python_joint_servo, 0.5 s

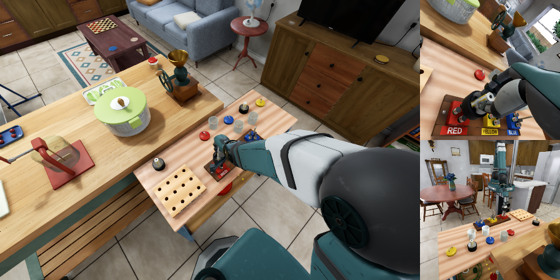R joints -67 24 126 -10 0, 245 473 158, 2 5 -100, 39 92 6, 8, tips 16 33 124, 24 57 125, 6 56 125. Torso joints 726. Base. Head 50 57. Camera -15 227 805, 35 42 -84, 77 -64 0
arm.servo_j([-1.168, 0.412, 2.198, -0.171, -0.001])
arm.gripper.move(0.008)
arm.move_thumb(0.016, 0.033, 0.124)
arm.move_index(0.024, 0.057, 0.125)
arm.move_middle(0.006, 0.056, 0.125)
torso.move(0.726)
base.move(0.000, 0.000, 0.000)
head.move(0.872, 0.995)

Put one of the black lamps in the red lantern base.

arm.servo_j([-1.169, 0.454, 2.198, -0.214, 0.000])
arm.gripper.move(0.000)
arm.move_thumb(0.016, 0.045, 0.121)
arm.move_index(0.023, 0.052, 0.124)
arm.move_middle(0.006, 0.051, 0.123)
